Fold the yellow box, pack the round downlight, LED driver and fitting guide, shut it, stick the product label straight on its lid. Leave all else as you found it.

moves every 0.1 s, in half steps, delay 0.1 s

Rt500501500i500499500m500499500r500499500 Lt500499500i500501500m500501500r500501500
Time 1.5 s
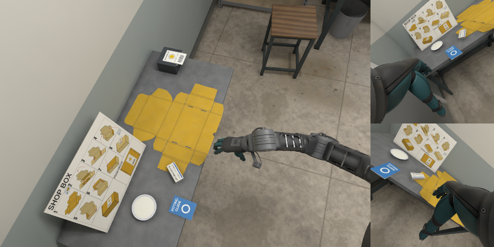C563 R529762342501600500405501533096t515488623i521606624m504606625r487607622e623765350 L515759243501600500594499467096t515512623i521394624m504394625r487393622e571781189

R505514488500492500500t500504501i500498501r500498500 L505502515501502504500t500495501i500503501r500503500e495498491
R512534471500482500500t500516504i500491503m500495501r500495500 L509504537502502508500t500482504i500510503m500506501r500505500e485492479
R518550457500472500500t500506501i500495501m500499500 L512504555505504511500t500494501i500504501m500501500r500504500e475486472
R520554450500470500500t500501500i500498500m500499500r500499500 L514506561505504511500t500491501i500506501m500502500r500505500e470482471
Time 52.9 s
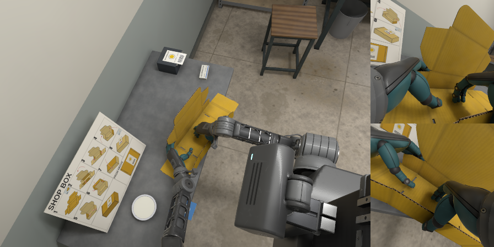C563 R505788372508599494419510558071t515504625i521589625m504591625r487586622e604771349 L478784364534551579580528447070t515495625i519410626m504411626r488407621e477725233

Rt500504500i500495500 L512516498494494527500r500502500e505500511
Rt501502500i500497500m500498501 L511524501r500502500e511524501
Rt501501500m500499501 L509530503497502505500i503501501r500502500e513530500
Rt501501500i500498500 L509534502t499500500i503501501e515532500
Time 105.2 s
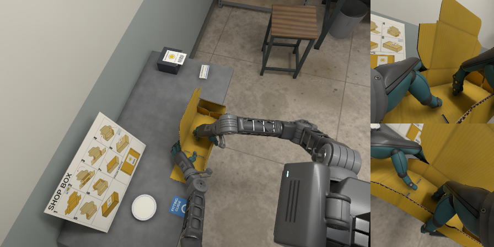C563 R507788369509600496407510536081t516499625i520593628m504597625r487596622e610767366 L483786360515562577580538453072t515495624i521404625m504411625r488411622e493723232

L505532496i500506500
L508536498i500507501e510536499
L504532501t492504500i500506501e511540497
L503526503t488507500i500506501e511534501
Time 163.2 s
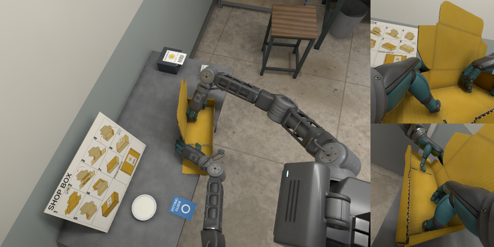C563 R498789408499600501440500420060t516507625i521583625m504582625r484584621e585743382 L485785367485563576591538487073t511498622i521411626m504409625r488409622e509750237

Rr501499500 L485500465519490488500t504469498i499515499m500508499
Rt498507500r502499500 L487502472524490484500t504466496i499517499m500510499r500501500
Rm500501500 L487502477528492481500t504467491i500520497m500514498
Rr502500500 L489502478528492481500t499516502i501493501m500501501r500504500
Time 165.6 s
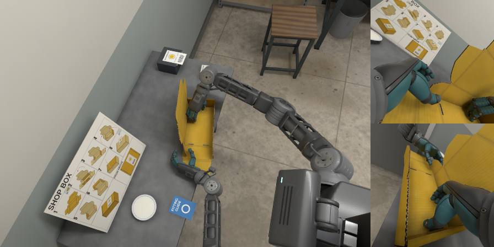C563 R498789408500600500439500420058t515511624i521586625m504583625r487583621e585752384 L478784356486529595599510512050t515486625i521421626m504421625r488420622e509771223

Re498530507 Le488532502
Re497526505 L500502500e490528501
R504504501e497522503 Le492522502
Re499516502 Le494514502
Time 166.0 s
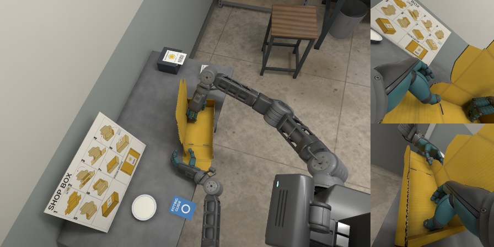C563 R498789407500600500440500420057t515511624i521583625m504583625r487583621e584758385 L478784356486529595599510512050t515486625i521421626m504421625r488420622e506777223

L502502499
Rm501500500
hold
hold
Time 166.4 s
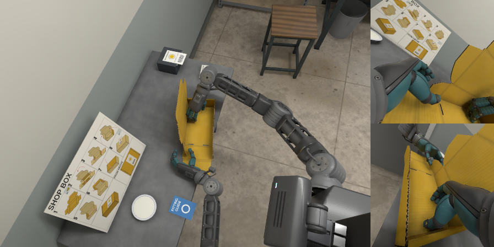C563 R498789407500600500440500420057t514511624i521583625m504583625r487583621e584759386 L478784356486529595599510512050t515486625i521421626m504421625r488420622e506779223

Rt502498499
hold
Rt502498500
R502506501t500500501
R502512499t499502501
R502518499m499500500 L502500499t500497499i500502500r500503500
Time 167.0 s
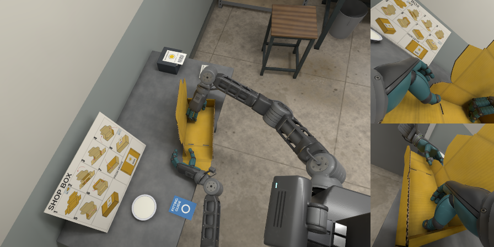C563 R498789408499600500439500420059t516509624i521583625m504583625r487583621e584759386 L478784356486529595599510512050t515486625i521421626m504421625r488420622e506779223

R504522499t498502500 L507496502501498498500t501488498i500507499m500503499
R504526499 L517494501503498497500t500496500i500505500m500505500r500504500
Rt497502500i499499501m500500501 L527492500503500495500t500498500i500502500m500501500r500503500
Rt496502500 L537496497503504495500t500491499i500506499m500503500
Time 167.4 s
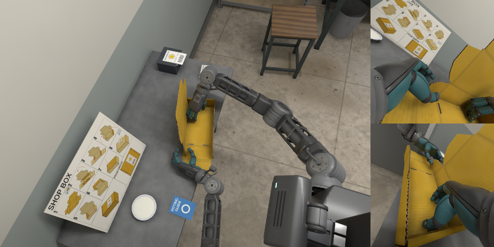C563 R498790408500600501439500420058t517510624i522583625m504583625r487583621e584760386 L479783356485528595599508513039t516478624i521426625m504423625r488423622e506779224

Rt496502500 L549496498501508496500t500501500i500501500m500501500
Rt495503500 L557500504501510496500i500499500
L558500518499512496500
L550500533497512497500e499486530
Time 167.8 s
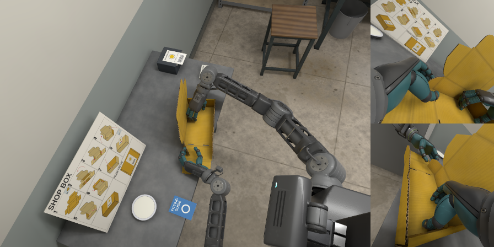C563 R498789408499600500439499420058t517510624i522583626m504583625r487583621e584760386 L488782357490527596599505509037t515478624i521426625m504425625r488425622e508781224

Rt494504500 L535498548493510498500e489462545
L519498555490504501500e495456560
L501498560485496505500i500502500e513462571
Rt494504500 L489500560481488508500i500502500e531472576
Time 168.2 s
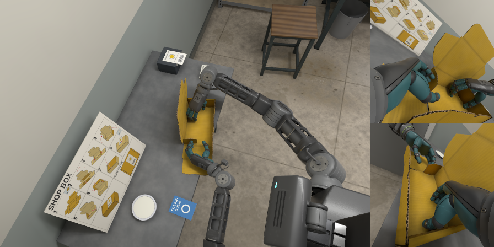C563 R498789408499600500439499421058t517510624i521583626m504583625r487583621e584760386 L496782366496531595600504503040t515480624i521425625m504425625r488425622e508776232

Rt493504500i499499500 L475500556480480510500
Rt493505500 L473500542484478509500
L483500520492486507500
Rt495505500i499499500 L498502492500500500500i500499500m500499501
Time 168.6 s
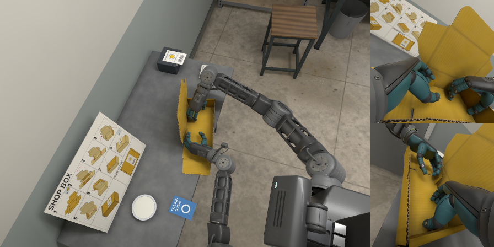C563 R498789408499600500439500421058t514510624i521583626m504583625r487583621e584760386 L492782377484541590599511513039t515480624i521427625m504427625r488425622e514770247

R503526497499498498500m501501500 L510504465508518493500e476532447
L521504444513526488500t500501500m500497501e477558417
L523504437513526488500e497574415
L527500444511524488500e535588429
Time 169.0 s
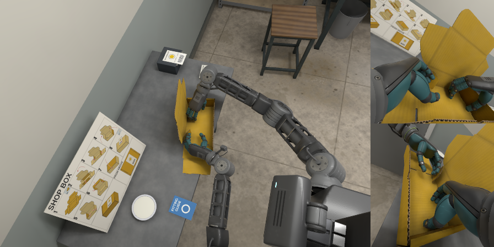C563 R498789408499600500439500420058t515511625i520583625m504583625r487583621e584760386 L493782373493539592600507505040t515480624i521426625m504426625r488425622e512774240

Rt495505499i501499499 L524500447510522491500t500503500i500497500m500497500r500497500e574602442
L519500440e577588445
Rt495505499i501498500 L517504432504506499500e568568448
R503526495m500499501 L521498431504504499500i500499500e590564458
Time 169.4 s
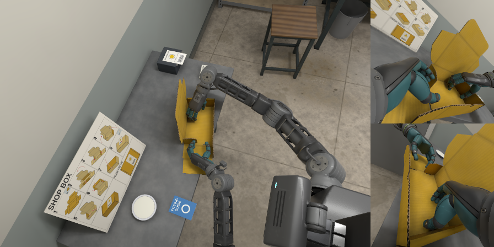C563 R498790408500600501439500420058t515510624i521582625m504584625r487583621e584760386 L499782362508534594600500491045t515483624i521424625m504423626r488423622e523792227

L529502424504502499500t500503500i500497500m500498499r500497500e587560451
Rt495506500i500500501 L550504416t500501500i500499500m500500499r500499500e558544435
Rt496506500i500501501 L574506426t500503500i500497500m500498500r500497500
L599506447t500502500i500499500r500499500
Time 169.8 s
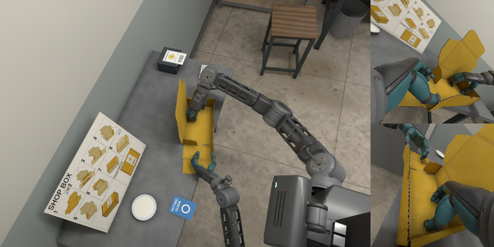C563 R498790408499600500439500420057t514511624i521582625m504584625r487583621e584760386 L505781348510531594599500490048t515485624i521421625m504421625r488421622e537803216

L617506471t500503500i500498500m500498500r500498500
Ri500502500m499499500 L623506479
Rt497506500 L593504482m500499500
Ri501502500 L547502488i500499500r500499500
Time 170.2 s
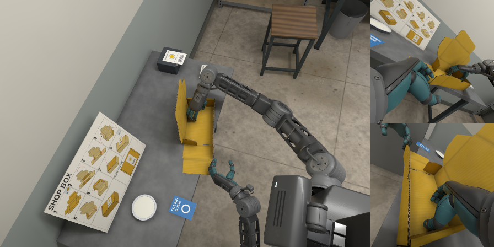C563 R498789408499600500440499420057t514511624i521582626m504584625r487583621e584760386 L526782340509531595600500490053t515487624i521420625m504419625r488419622e548808210

Ri501502500
hold
L501502496
hold
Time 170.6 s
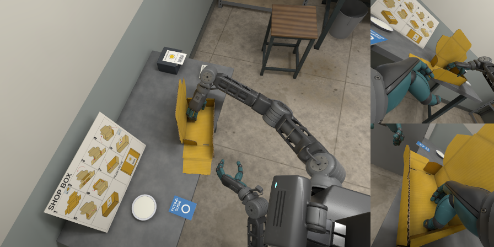C563 R498789408499600500440500420056t515511624i521582625m504583625r487583621e584760386 L531782339509531595599500490054t515488624i521419625m504419625r488418622e552808209

hold
Ri500503500 L502502493
L503504491
Ri500503501
Rt497505501
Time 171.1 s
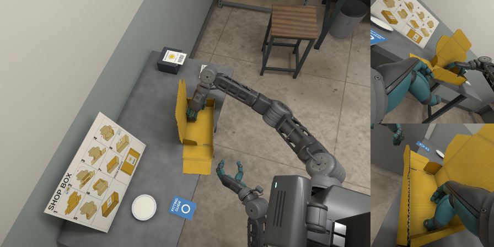C563 R498789408499600500440500420056t515511624i521582625m504583625r487583621e584760386 L531782339509531595599500490054t515488624i521419625m504419625r488418622e552808209

Rm501499501 L501502496
Rt498505500
hold
Ri500503500m500501500 L503500510
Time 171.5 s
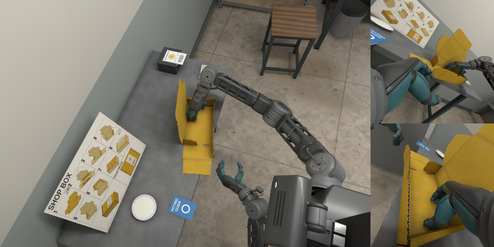C563 R498789408499600500440500420055t515512625i521582626m504582626r487583621e584760386 L532783339510531595599500490054t515488624i521419625m504419625r488418622e552809208

Rt498504500 L505500536e487492539
Rt498504500 L505500557500498500500e463482557
L500500563e441474560
Ri500503500m500501500 L482500545500498500500e426468545
